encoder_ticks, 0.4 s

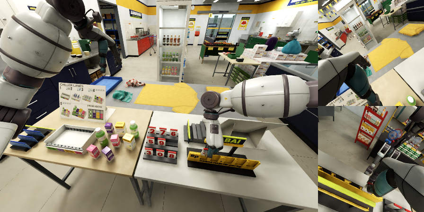R joints 128 37 -123 107 -54 84 56, 547 -163 143, 5 -4 -100, -100 -2 -5, 0, tips 21 48 153, 29 67 156, 6 69 154. L joints 90 55 -27 107 63 -105 31, 699 380 479, 0 0 -100, -100 0 0, 119, tips 22 14 152, 30 -130 154, 6 -130 154. Torso joints 483. Base. Camera 199 19 641, 78 18 -60, 22 -98 0
3510,2468,644,3263,1430,3000,2685,0,21,48,153,29,67,156,6,69,154,3072,2675,1737,3267,2768,851,2399,119,22,14,152,30,-130,154,6,-130,154,483,0,0,2048

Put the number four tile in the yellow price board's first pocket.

3504,2476,629,3300,1351,2924,2721,0,24,65,147,30,53,150,6,64,152,3071,2675,1737,3266,2768,852,2398,119,22,14,152,30,-130,154,6,-130,154,483,0,0,2048
